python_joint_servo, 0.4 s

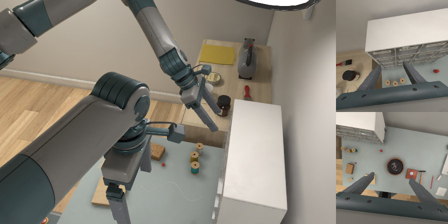R joints 108 19 -93 92 -73 92 -107, 600 -34 192, 0 0 -100, 0 -100 0, 128. L joints -58 133 30 103 62 -32 74, 729 397 34, 58 0 -81, 1 -100 0, 80. Torso joints 785. Camera 749 -329 726, -19 71 -68, 97 24 -1
right.servo_j([1.877, 0.331, -1.627, 1.609, -1.283, 1.604, -1.869])
right.gripper.move(0.128)
left.servo_j([-1.019, 2.320, 0.532, 1.799, 1.077, -0.555, 1.291])
left.gripper.move(0.080)
torso.move(0.785)

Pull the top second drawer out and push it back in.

left.servo_j([-1.082, 2.449, 0.608, 1.769, 1.075, -0.604, 1.400])
